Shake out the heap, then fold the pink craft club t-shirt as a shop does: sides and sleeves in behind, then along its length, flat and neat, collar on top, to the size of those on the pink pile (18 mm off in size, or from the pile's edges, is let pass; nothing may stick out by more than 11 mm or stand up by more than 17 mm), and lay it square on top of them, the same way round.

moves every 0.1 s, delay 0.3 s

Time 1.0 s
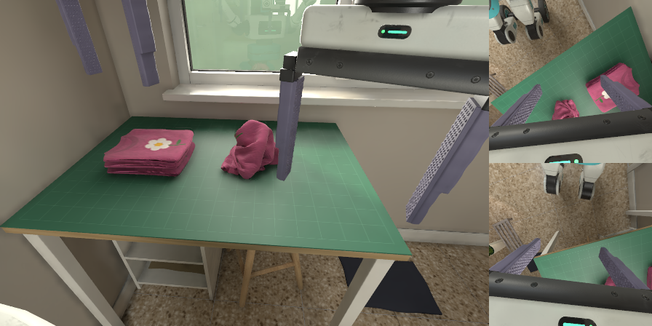C534 R531545298500600500413500549128e583491246 L453525344500600500413500549128e411483288 E529535

hold
B501500501
B503500503
B505500506
B507500509
B509500510
B509500510
B508500510
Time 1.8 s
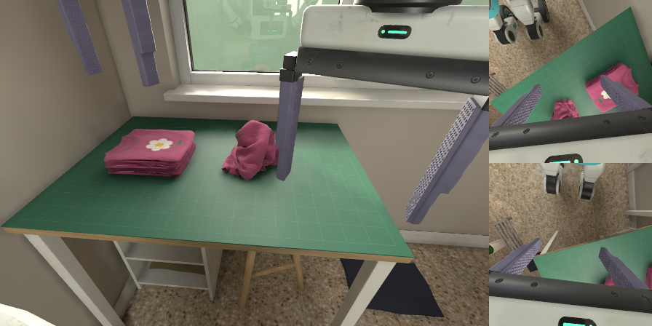C534 R531545298500600500413500549128e583491247 L453525344500600500413500549128e411483288 E529535

B507500508
B505500505
hold
B500500501
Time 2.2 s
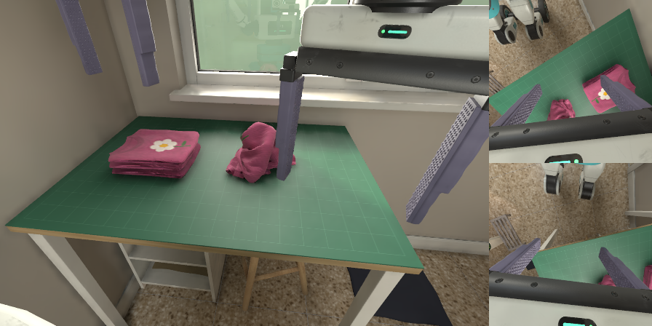C534 R531545298500600500413500549128e584491247 L453525344500600500413500549128e411483288 E529535

B501500502
B502500503
B503500504
B504500504
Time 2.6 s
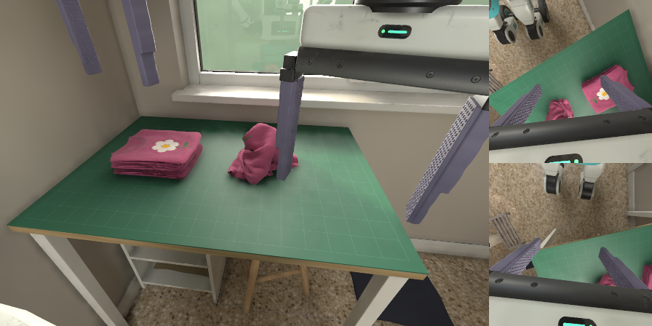C534 R531545298500600500413500549128e583491246 L453525344500600500413500549128e411483288 E529535

B505500505
B505500506
B505500506
B505500505
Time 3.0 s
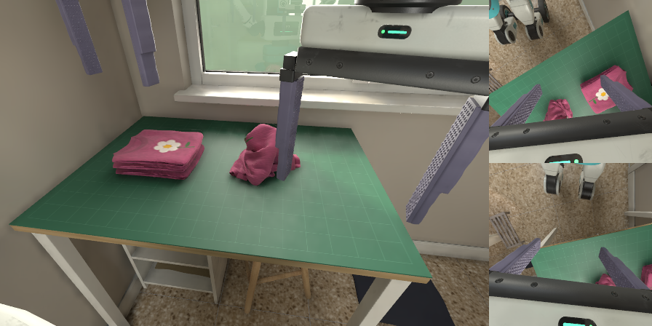C534 R531545298500600500413500549128e584491247 L453525344500600500413500549128e411483288 E529535

B505500505
B504500505
B503500504
hold
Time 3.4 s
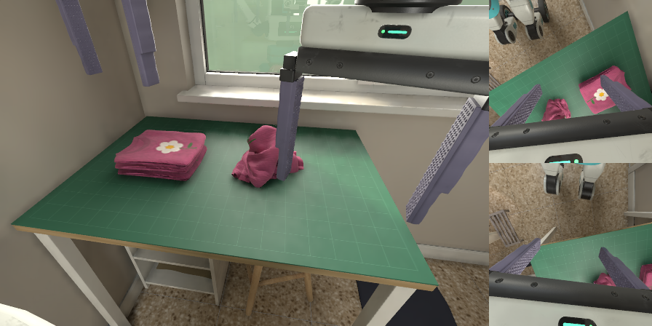C534 R531545298500600500413500549128e583491247 L453525344500600500413500549128e411483288 E529535

B501500501
hold
hold
hold
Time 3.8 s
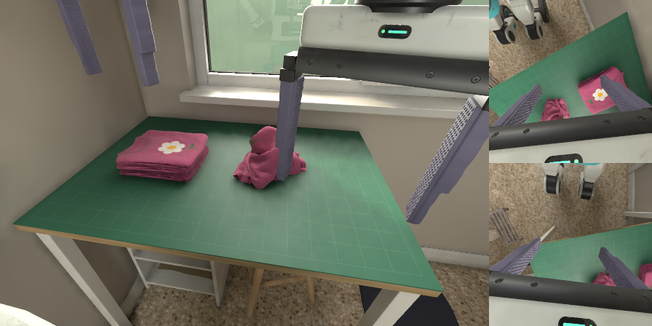C534 R531545298500600500413500549128e583491246 L453525344500600500413500549128e411483288 E529535

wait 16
R500497500 L500497500
R500491500e500491500 L500491500e500491500
R500484500e500483500 L500483500e499483500
R501500500 L501500500500500500500
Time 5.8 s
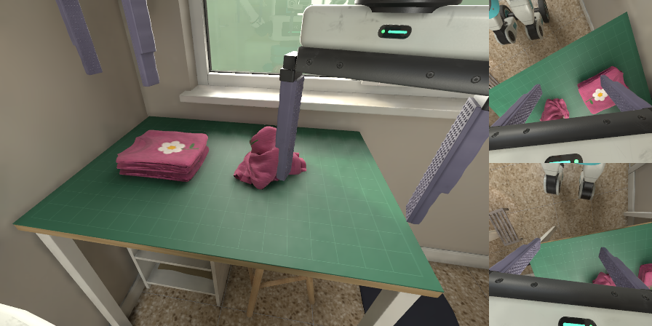C534 R531544298500600500413500549128e583491246 L453525344500600500413500549128e411483288 E529535

hold
hold
hold
hold
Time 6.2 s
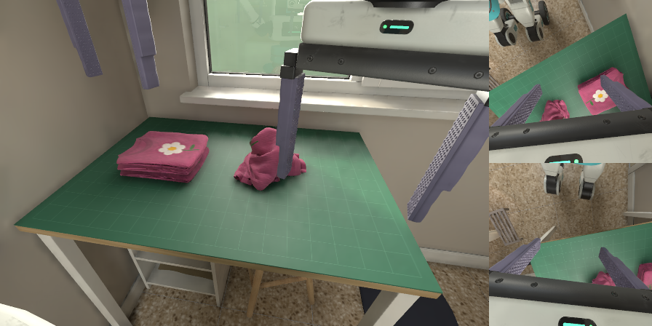C534 R531544298500600500413500549128e583491246 L453526344499600499413500549128e411483288 E529535

hold
E490506
E465521
E433539
E409553
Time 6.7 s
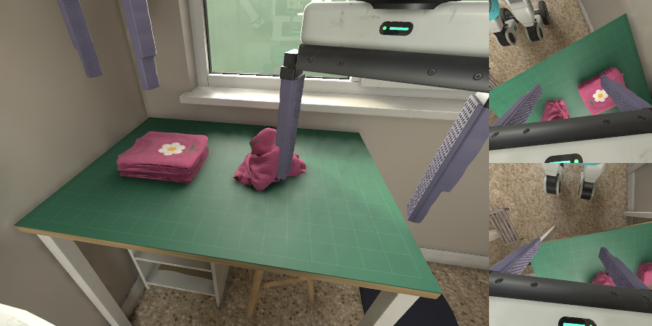C535 R531544299500600500412500548128e583491247 L453526344499600499412500548128e410483288 E529535

E403556
E420547
E450529
hold
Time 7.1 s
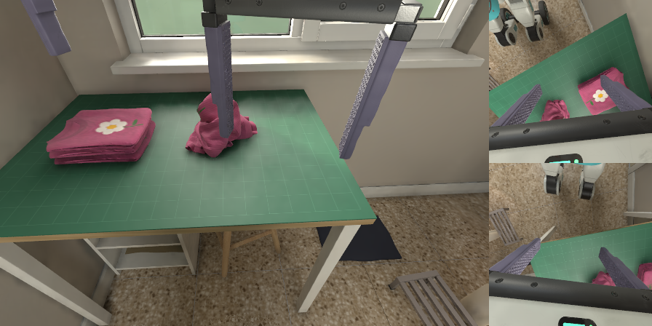C546 R507540305500600500402500517128e573487273 L418522323500600498402500518128e396479256 E510546

hold
hold
hold
hold
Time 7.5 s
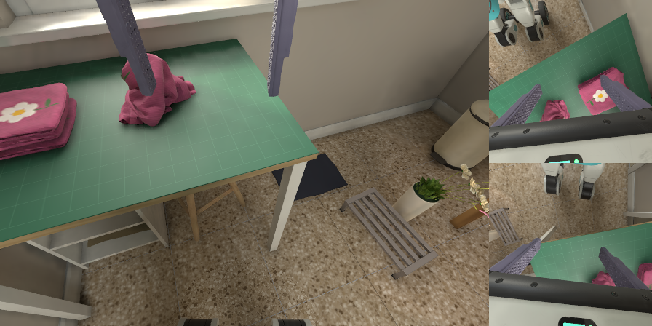C551 R494538306500600500400500500128e564485285 L403520308500600498400500501128e393477239 E500552

hold
E503497
E514480
E533452
E555418
E575387
E590365
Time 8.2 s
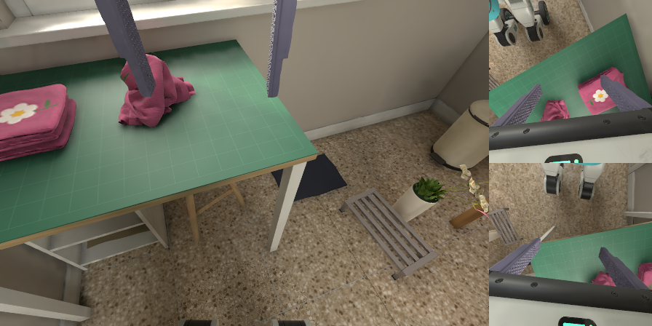C549 R496539306500600500400500503128e566486283 L406521311500600498400500504128e393477242 E502550

E598354
E597356
E588369
E572393
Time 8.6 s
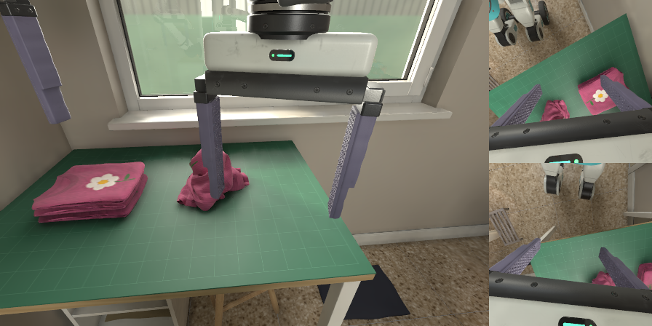C521 R520549301500600500406500534128e579496257 L436531333499600498406500535128e403488272 E520522

E550426
hold
hold
hold
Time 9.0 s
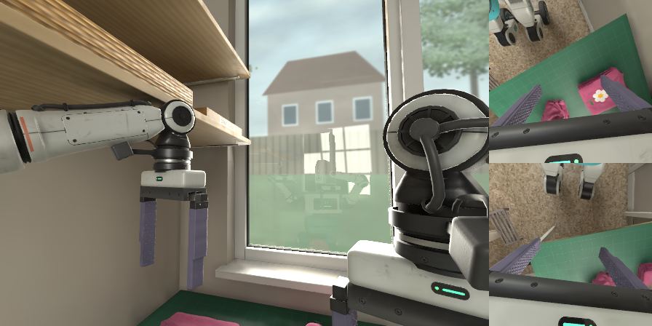C490 R545562292500600500424500565128e586509231 L478544353499600499425500566128e425501307 E541490

hold
hold
hold
hold
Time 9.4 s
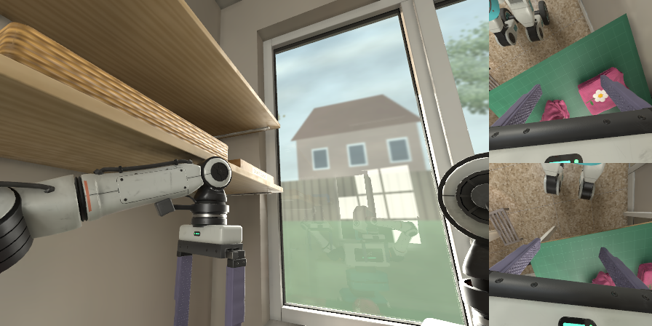C485 R549564291500600500429500570128e585511226 L486546355499600499429500570128e431503313 E545485

E493500
E472503
E440506
E407509
E381512
E370513
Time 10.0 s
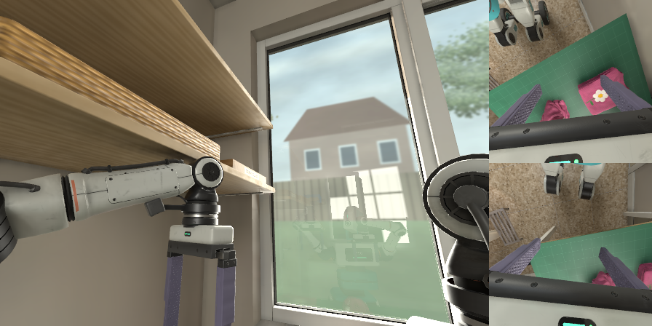C485 R543564295500600500422500563128e585511234 L474546353499600499422500563128e423502305 E539486

E375513
E395510
E429507
hold
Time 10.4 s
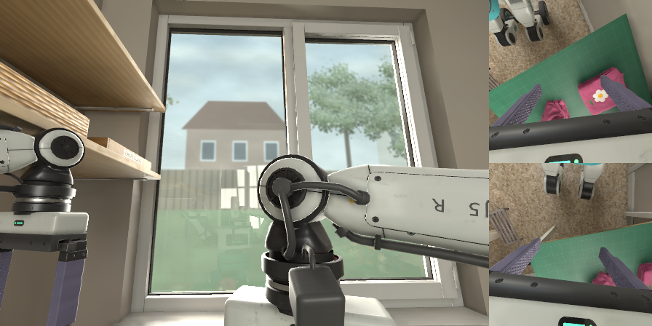C488 R505563305500600500401500515128e572510274 L416545321500600498401500516128e396501254 E509489

hold
hold
hold
hold
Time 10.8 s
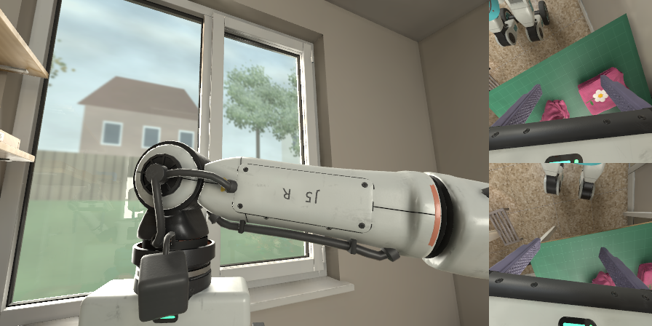C489 R487562303500600500400500491128e560509289 L397544297500600498400500492128e393501227 E496490

hold
R501500500 L500501500
R505501500 L500505500
R510503500 L501510500
R518505501 L502518501
R525507501 L503525502
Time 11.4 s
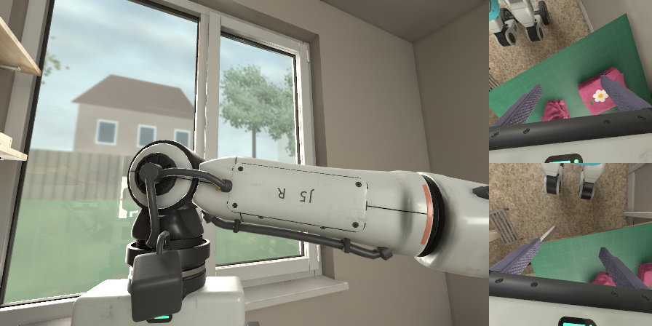C489 R487562303500600500400500490128e560509289 L396545296500600498400500491128e393501226 E495490

R532508501 L505530503
R538509501 L508533503
R540510502e539507497 L511533503
R540511502e538507494 L513531503
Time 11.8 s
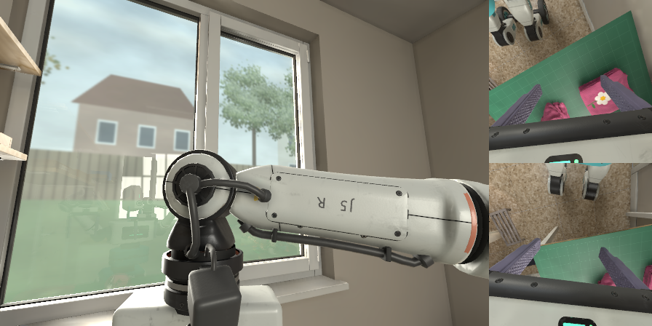C489 R498565303500600500400500490128e571511290 L398555297500600498400500491128e390504225 E495490

R541510501 L516530501
R541510501 L520530500
R541511502 L524528500501500500500
R541511502 L528527499
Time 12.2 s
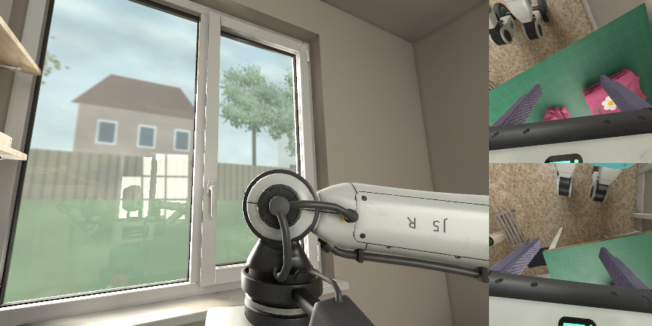C489 R515569304499600500400499490128e588514289 L404569298500600498400500491128e388506226 E495490

R540510502e534512486 L531525498e499502509
R540510501 L534524497e499503512
R540510501 L537523497e501503515
R540510502 L539520496e502503518
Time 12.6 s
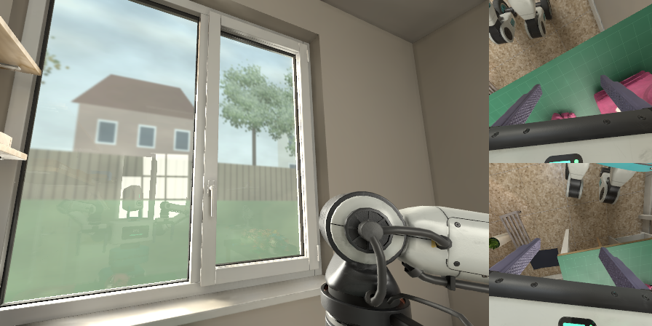C489 R533574305499600500400499490128e604521284 L415581298499600499400499491128e388507229 E495490

R535509502 L536516496501500499500e501505519
R528507501 L532513497e503502517
R520505500 L524509498e504501513
R514504501 L516505498e503502509
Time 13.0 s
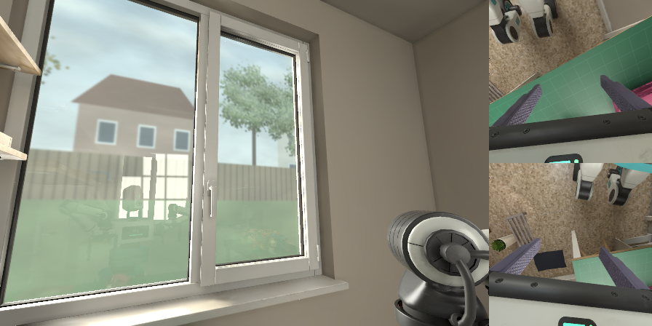C489 R550578306499600500400499490128e617528277 L431590296499600499400499491128e389508237 E495490

R507502500 L508502499
hold
hold
hold
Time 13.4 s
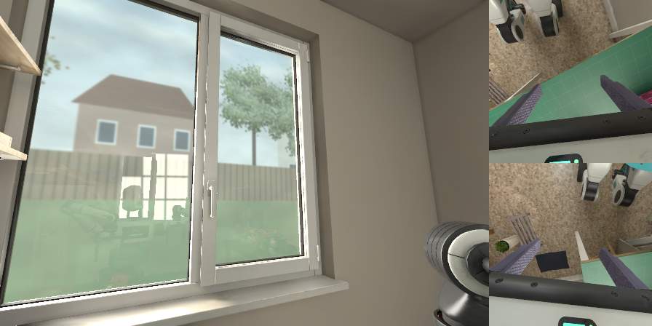C489 R556580306500600500400500490128e622531274 L439592295500600500400500491128e390508241 E495490

E501508
E503529
E505562
E508595
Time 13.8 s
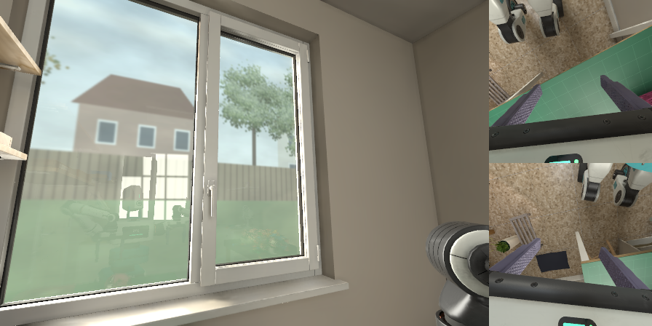C490 R556580306500600500400500490128e622531274 L439592295500600500400500491128e390508241 E495490

E510622
E512637
E512638
E511625
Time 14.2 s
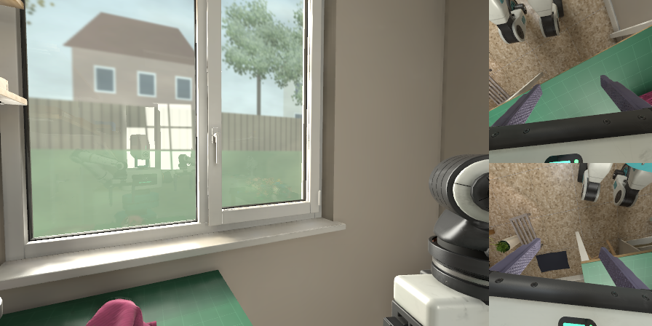C509 R559572302500600500400500494128e623523268 L441584295500600500400500494128e391500242 E497510

E508598
E505562
hold
hold
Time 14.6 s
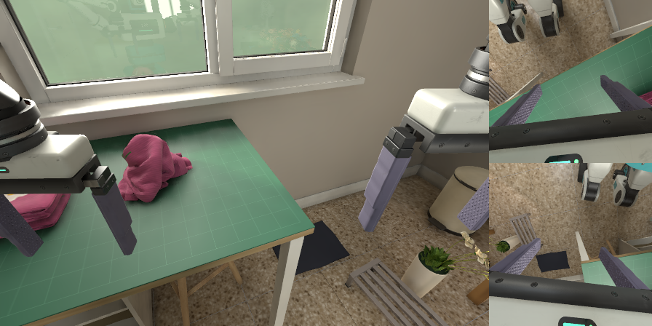C538 R562561301500600500400500499128e625511263 L445573300500600500400500499128e391488250 E499539

hold
hold
hold
hold
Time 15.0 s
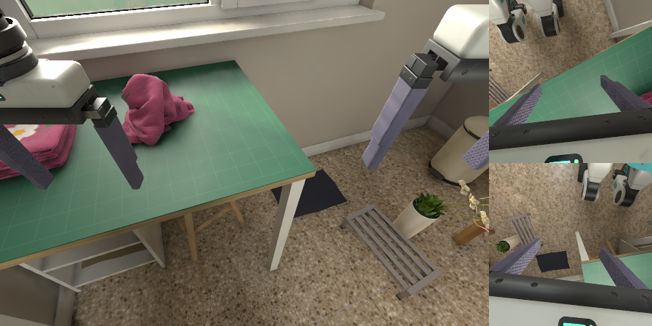C547 R563557302500600500400500500128e625508263 L446570302500600500400500500128e392485253 E500548

hold
B506500507
B517500522
R499500502 L499501501 B532501539
B544502552
R499501502 B552503561
L499501500 B555503566
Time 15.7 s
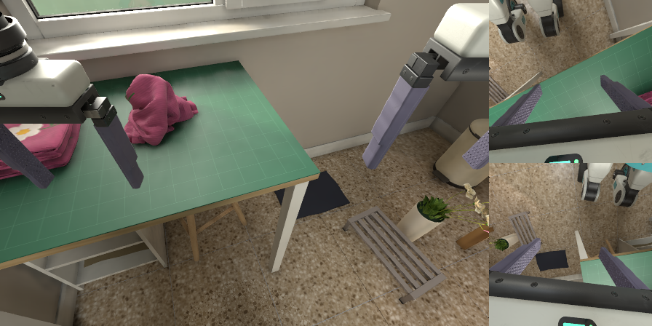C547 R563557302500600501400500500128e625508264 L446569302500600500400500500128e392485253 E500548

B553503564
B547503557
B537502545
B523501529
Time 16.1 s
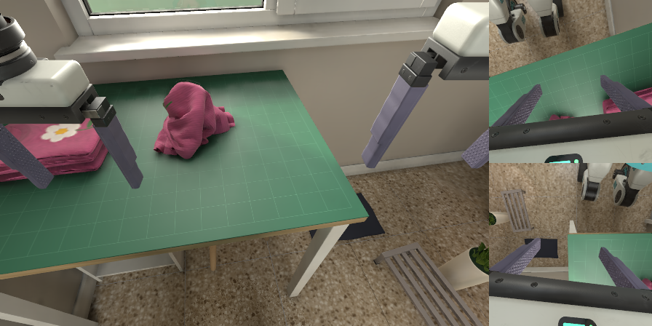C547 R563557302500600500400500500128e624508269 L445570302500600500400500500128e390485253 E500548

L501499499 B509500512
R501499498 L502498499
hold
hold
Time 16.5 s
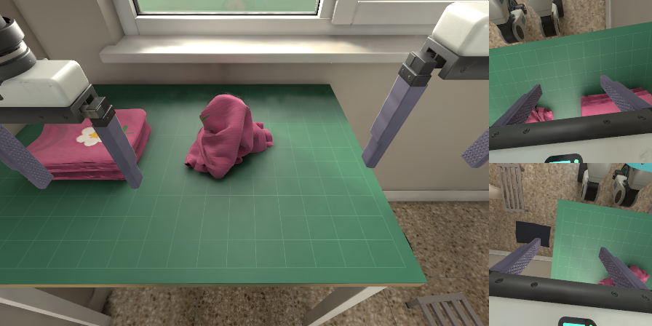C548 R563557302500600500400500500128e625508263 L445570302500600500400500500128e391485252 E500548

R500500500500501500500
hold
hold
hold
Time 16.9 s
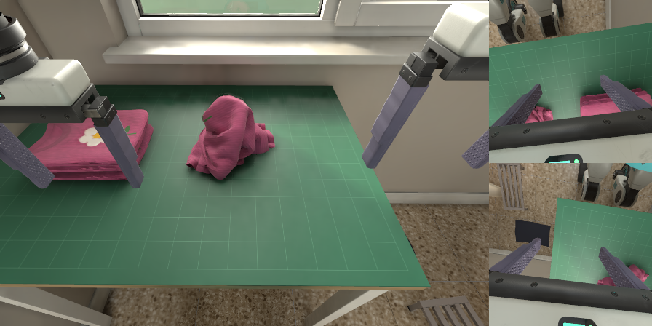C547 R563557302500600500400500500128e625508264 L446569302500600500400500500128e392485253 E500548

R496500501 L499499501
R491500502 L497498503
R484500504 L494497505
R479500505 L492497506
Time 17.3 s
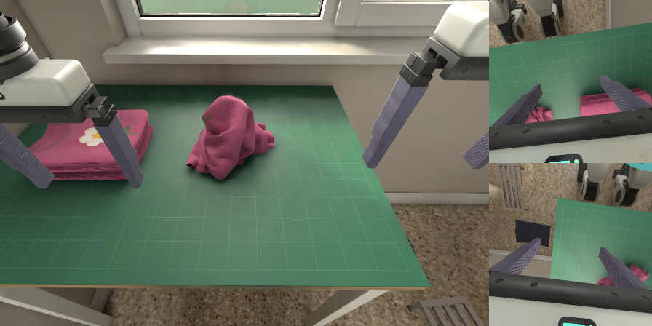C547 R563557302500600500400500501128e625508264 L446569302500600500400500500128e392485253 E500548

R473500507 L491495508
R468500509 L489494510
R463500510e472486521 L487493512
R460499511 L486492513
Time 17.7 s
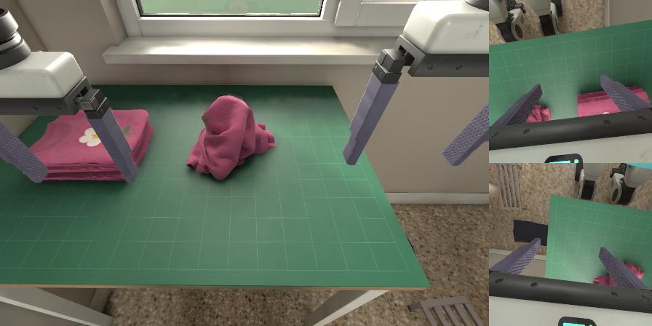C547 R554557304500600500400500501128e619505270 L442568305500600500400500500128e391486253 E500548

R459499512 L486492513
R459500512 L485492514
R460501513 L485492514
R461500513e464493515 L485492513
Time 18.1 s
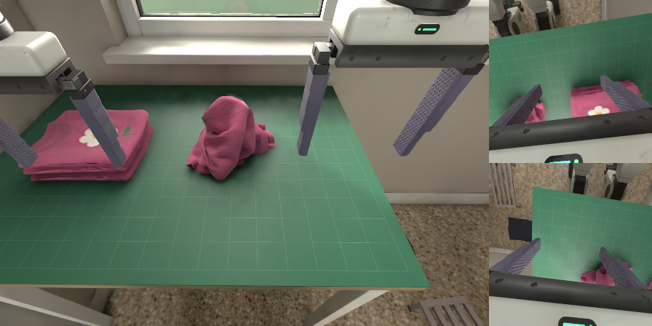C547 R537557309501600500400501501128e605500280 L437565311500600500400500500128e390487253 E500548

R462500513e464494513 L485492513
R462500513501500501490e464497512 L485492513
R462502514e463500512 L486492514
R463503515500500500477e463501510 L486492514
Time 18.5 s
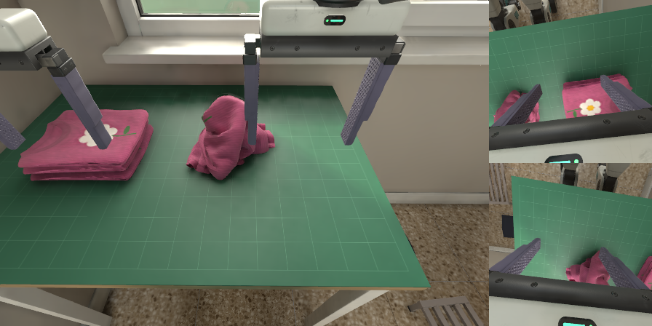C547 R520557314501600500400501501128e589497287 L430561317500600500400500500128e389488254 E500548

R464507515 L486491514
R464512515501500501465 L485492513
R465516516501500501500 L485492513
R466519516501499500488 L485492513
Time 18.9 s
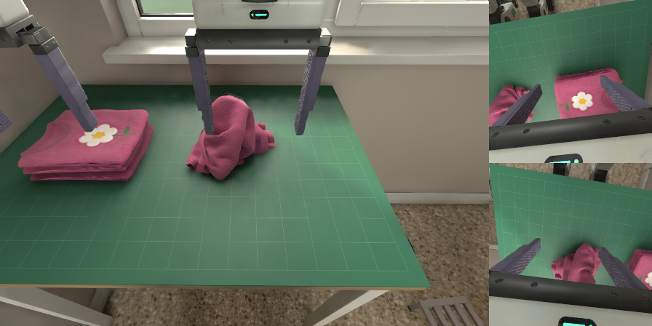C547 R503559321501600499400501501105e572498292 L424557323500600500400500500128e390488255 E500548

R466522516 L486492514
R467523516500500501489 L486492513
R470523515 L487492512
R474522514501500501494 L488494511
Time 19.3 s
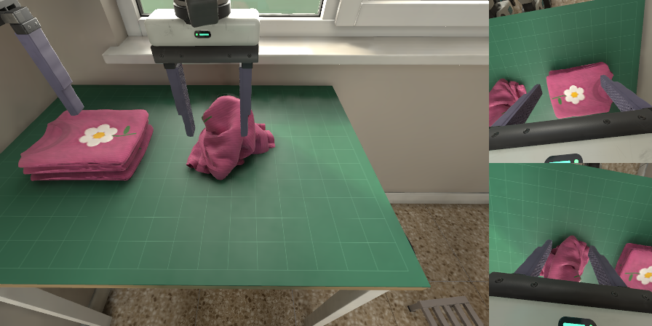C547 R488567327501600500400501500080e555504295 L417554328500600500400500500128e391489258 E500548

R478519512 L490495509
R483515510501500500500 L492495507
R491508506 L496497504
R497502502e498510502
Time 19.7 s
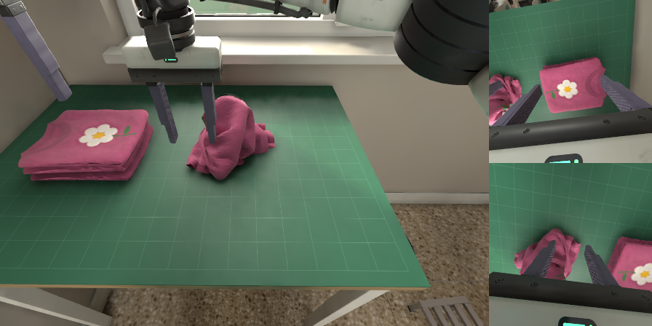C547 R477576333500600499400500500063e541512295 L412551333500600500400500500128e393489261 E500548

Re503514505
Re502515505
R499501501500500500497 L499500501
R496504502 L498499502
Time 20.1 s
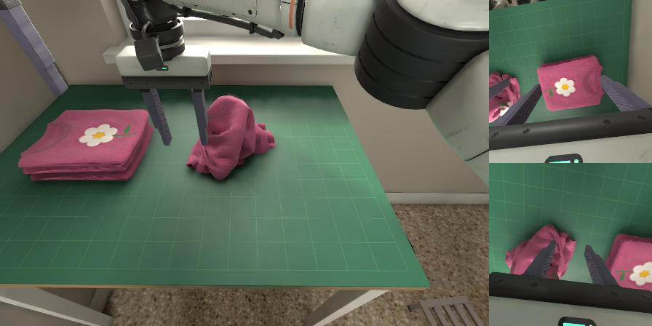C547 R474578335500600500400500500063e538517296 L411550334500600500400500500128e393489261 E500548

R495505503 L497499502
hold
hold
hold
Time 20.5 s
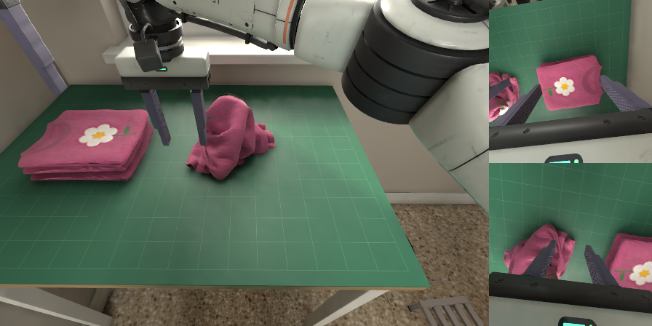C547 R473579336500600500400500500063e536520296 L410550335500600500400500500128e393489262 E500548

hold
hold
R498512501500500500493
R497524501500500500486
R497529501e499519503
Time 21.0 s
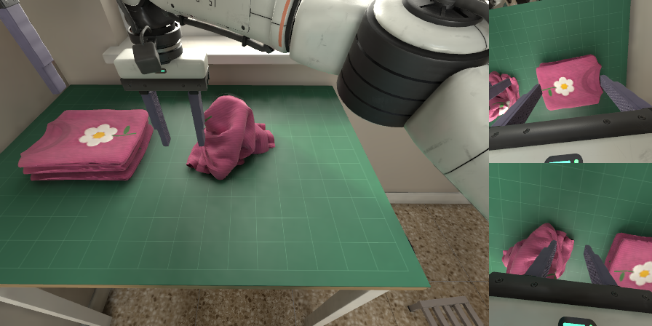C547 R473580336500600500400500500060e536520296 L410550335500600500400500500128e393489262 E500548

R498520501e500516502
R499509500
hold
R500500500
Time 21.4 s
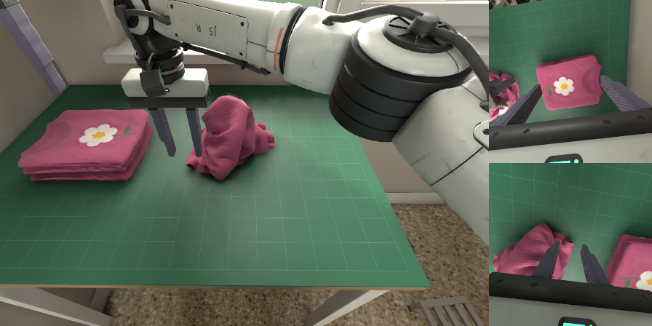C547 R472589336500600500400500500046e535527297 L410550335500600500400500500128e393489262 E500548

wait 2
R500501500
R500502500
R500503500
R500504500
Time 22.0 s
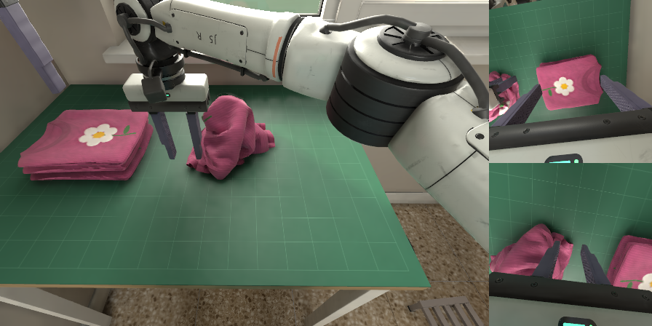C547 R472590336500600500400500500046e535527297 L410549335500600500400500500128e393489262 E500548

R500505500
R500506500
R500506500
R500506500
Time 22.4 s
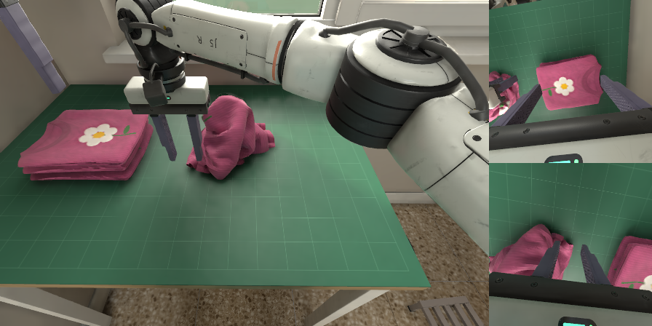C547 R472592336500600500400500500046e535528297 L410550335500600500400500500128e393489262 E500548

R500506501
R500506501
R500505500
R500505500
